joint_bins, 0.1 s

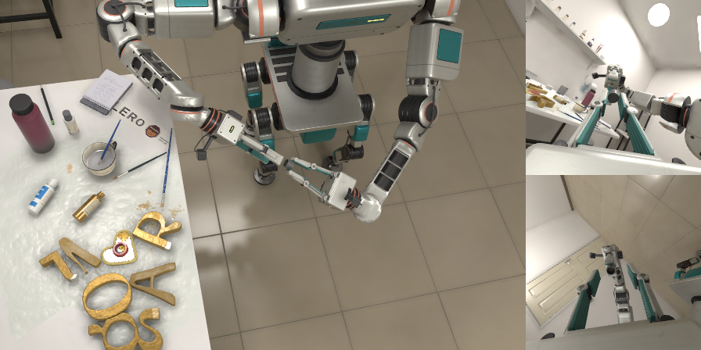R joints 79 95 -55 124 148 -52 -105, 536 -313 938, 39 76 -52, -54 -27 -80, 60. L joints 76 -12 -66 37 -39 92 -114, 564 -245 908, -37 -79 48, -76 56 33, 23. Torso joints 142. Camera 1204 -577 2194, -44 17 -88, 21 97 8

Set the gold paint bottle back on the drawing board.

128 134 133 123 128 113 132 107 129 135 127 141 128 115 139 0 128
